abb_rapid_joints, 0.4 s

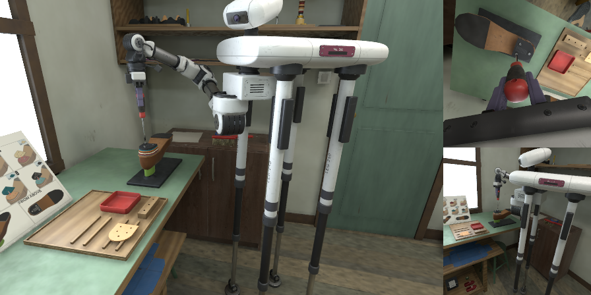R joints 91 110 -59 111 -58 109 -155, 565 -184 340, 0 0 -100, -11 99 0, 31. Torso joints 656. Base. Camera 567 874 521, -30 -89 -35, -95 31 2
MoveAbsJ [91.1,110.1,-58.6,111.5,-58.4,109.2,-154.8], vmax, fine, tool0;
g_MoveTo 31.4;
Set_torso [656.1];
Set_base [0.0,0.0,0.0];

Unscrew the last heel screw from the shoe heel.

MoveAbsJ [93.2,112.4,-59.7,111.7,-57.0,107.4,-103.4], vmax, fine, tool0;
g_MoveTo 21.7;
Set_base [-0.1,0.0,0.0];
